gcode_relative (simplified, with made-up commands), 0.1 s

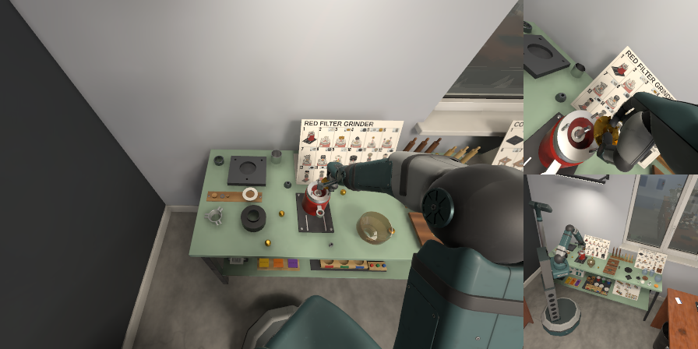R 469 402 181, 3 -2 -100, 69 72 1, 6, tips 18 32 107, 18 61 108, 6 45 63. Base. Head 49 54. Camera -13 228 861, 38 44 -81, 76 -65 0

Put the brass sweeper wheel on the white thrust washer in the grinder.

G91 G1 X-5.7 Y4.1 Z-5.7 A0.0 B0.6 C0.5 S0.0
